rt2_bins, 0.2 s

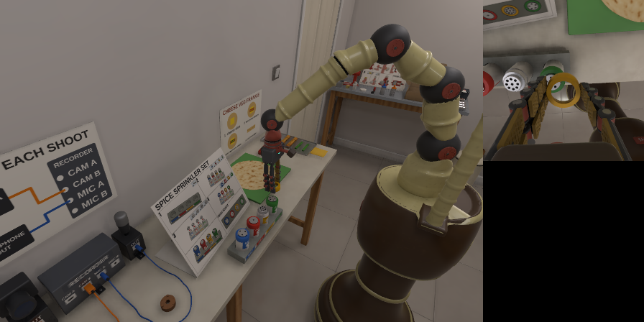R 524 288 1026, -11 -1 -99, -1 -100 1, 50. Base. Camera 162 1075 1695, 46 -70 -55, -83 -56 1

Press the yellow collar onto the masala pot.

0 127 165 129 129 148 128 177 128 128 128
